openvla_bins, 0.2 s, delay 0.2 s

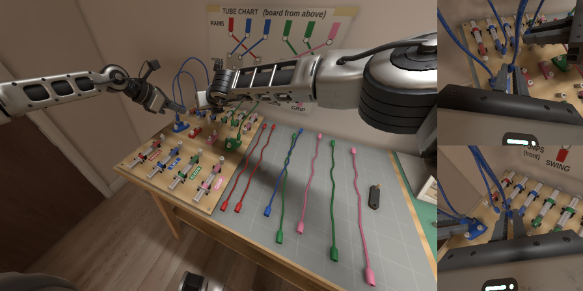R -33 -143 573, -23 -3 97, 95 -21 22, 12. L -132 -128 556, 64 19 74, 54 58 -61, 12. Base. Head 13 43. Camera 380, 0 -73 -68

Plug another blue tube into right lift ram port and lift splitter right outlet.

128 128 128 128 128 128 0 128 128 128 128 128 128 0 128 128 128 128 128
